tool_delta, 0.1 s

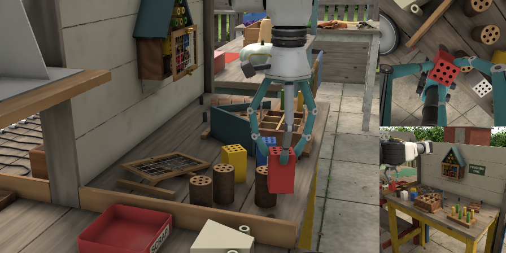R 166 323 744, 0 100 0, 8 0 100, 43, tips 0 -24 198, 27 14 199, -26 13 199. Base. Camera 1310, -1 34 94, 100 2 0

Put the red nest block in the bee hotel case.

R496519429500500501485t500511497i476491493m524491492 B500500500
